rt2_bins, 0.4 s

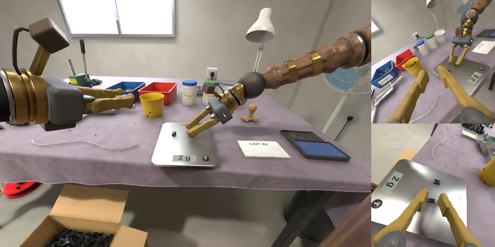R 428 -305 825, 43 63 -64, 82 -57 0, 23. L 455 -127 953, 32 -91 -27, -95 -30 -13, 21. Camera 159 -58 1043, 68 -56 -48, -63 -77 1

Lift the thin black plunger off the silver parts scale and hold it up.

0 128 129 120 127 127 132 195 128 128 128 128 128 128 201
